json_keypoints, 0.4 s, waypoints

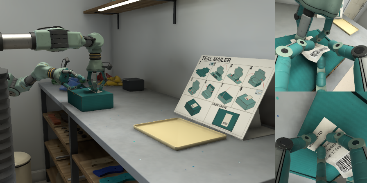R 623 2 90, 2 0 -100, -100 -9 -2, 22, tips 0 -19 146, 17 10 146, -17 10 146. L 545 27 131, 70 -69 -19, -34 -55 77, 30, tips 0 23 147, 19 -11 147, -20 -12 146. Base. Camera 235 -1400 330, 40 90 -18, 91 -40 0
{"right": {"points": [620.8, 1.6, 209.6, 643.9, 3.7, 90.0, 601.6, 0.0, 89.3], "thumb": [0.0, -18.6, 146.2], "index": [17.0, 9.8, 146.5], "middle": [-16.7, 10.0, 146.5]}, "left": {"points": [461.6, 109.9, 153.5, 536.9, 13.4, 150.1, 553.6, 40.5, 112.0], "thumb": [0.0, 22.9, 146.8], "index": [19.4, -11.2, 146.7], "middle": [-20.1, -11.6, 146.4]}, "base": [0.0, 0.0, 0.000]}

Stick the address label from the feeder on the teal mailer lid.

{"right": {"points": [621.0, 1.8, 199.4, 645.3, 3.9, 79.5, 597.0, -0.4, 79.4], "thumb": [0.0, -23.6, 148.2], "index": [17.1, 10.5, 147.1], "middle": [-19.7, 10.8, 147.5]}, "left": {"points": [462.8, 110.9, 153.2, 538.2, 14.4, 149.4, 554.8, 41.4, 111.6], "thumb": [0.0, 22.9, 146.5], "index": [19.6, -11.2, 146.6], "middle": [-19.4, -10.2, 145.8]}, "base": [-0.1, -0.1, 0.000]}
